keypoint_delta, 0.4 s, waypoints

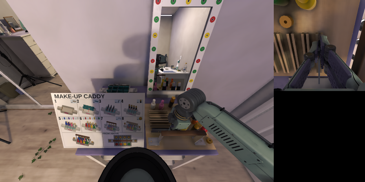R 193 495 213, 0 100 0, 0 0 -100, 3. Base. Camera 554, 0 70 72, 100 0 0

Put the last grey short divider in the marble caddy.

R497465506500501493499500502 B500500500
